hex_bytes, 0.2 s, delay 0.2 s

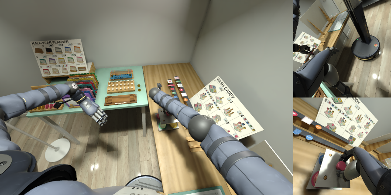R 154 675 429, 0 100 0, 99 0 -15, 28, tips 15 24 124, 24 67 125, 6 68 125, -10 43 56, -22 42 51. L -324 630 358, 0 100 0, -83 0 56, 96, tips 15 34 108, 21 -127 110, 4 -128 111, -12 -128 107, -30 -123 86. Base. Head 12 50. Camera 799, 0 77 64, 100 0 0

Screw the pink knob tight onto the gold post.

800800800800800800A38800800800800800800800800800800800800800800800800800800800800800000800800800800800800800800800800800800800800800800800800800800
